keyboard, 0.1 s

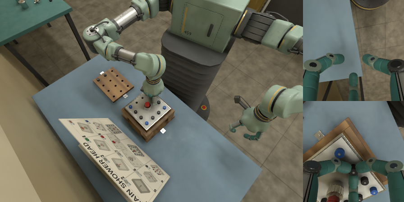R 2 713 407, 1 100 -1, 92 -1 -39, 11, tips 0 -13 131, 11 6 132, -12 7 131. L 354 649 221, 0 100 0, 46 0 89, 39, tips 0 27 146, 24 -14 147, -24 -14 147. Base. Camera 818, -1 88 48, 100 1 0

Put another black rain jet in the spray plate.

R> f1 q2 x11
